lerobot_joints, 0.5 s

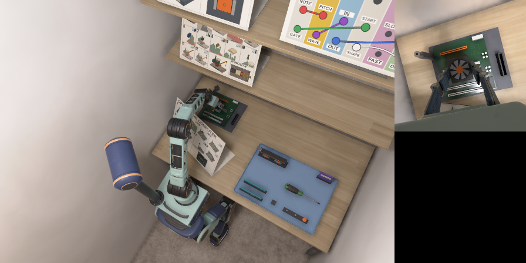R joints -13 29 4 99 -13 34 26, 606 134 81, 34 0 -94, -1 -100 0, 57. Torso joints 260. Base. Camera -117 -563 1800, 26 37 -89, 52 -83 -19
{"j1.pos": -12.9, "j2.pos": 28.9, "j3.pos": 3.6, "j4.pos": 99.2, "j5.pos": -13.2, "j6.pos": 33.7, "j7.pos": 26.2, "grip.pos": 42, "t1.pos": 260.5, "forward.pos": 0.0, "left.pos": 0.0, "turn_left.pos": 0.0}

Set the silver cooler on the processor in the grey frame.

{"j1.pos": -12.9, "j2.pos": 28.9, "j3.pos": 3.6, "j4.pos": 99.4, "j5.pos": -13.2, "j6.pos": 33.4, "j7.pos": 26.3, "grip.pos": 54, "t1.pos": 260.5, "forward.pos": 0.0, "left.pos": 0.0, "turn_left.pos": 0.0}
